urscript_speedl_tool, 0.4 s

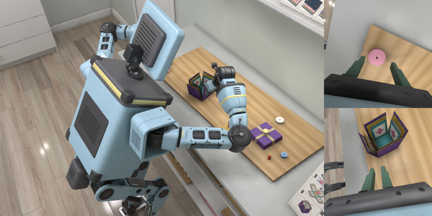R 148 1133 1256, -28 87 42, 87 4 49, 18. L -80 1208 1595, 1 100 1, 74 -2 68, 70. Base. Camera 1267, -6 70 71, 100 8 0

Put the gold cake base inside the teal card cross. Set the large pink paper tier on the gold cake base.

speedl(in_tool([-0.218, -0.006, -0.110, -0.25, -0.74, 0.62]), a=5) # right
rq_move(205) # right
speedl(in_tool([-0.002, 0.001, -0.002, 0.00, 0.00, 0.00]), a=5) # left
rq_move(93) # left
set_base([0.000, 0.000, 0.000])
